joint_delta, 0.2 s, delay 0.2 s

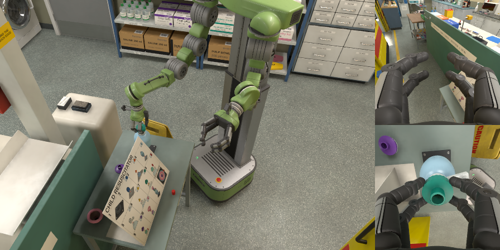R joints -14 27 29 49 49 -133 -153, 604 -63 216, -1 0 -100, -80 -59 1, 38, tips 19 -27 146, 18 27 146, -18 26 146, -18 -24 147. L joints 35 -20 81 80 44 -81 99, 586 444 571, 93 24 -27, 25 -97 0, 29, tips 19 23 146, 18 -22 146, -18 -23 146, -18 23 147. Torso joints 812. Base. Camera 1048 919 1392, -41 -53 -74, -80 61 0

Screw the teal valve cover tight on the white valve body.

R500484543463491516818483t500510498i500486497m500485496r500514496 L500500500500500500500501t500499500i500500500m500500500r500500500 B500500500
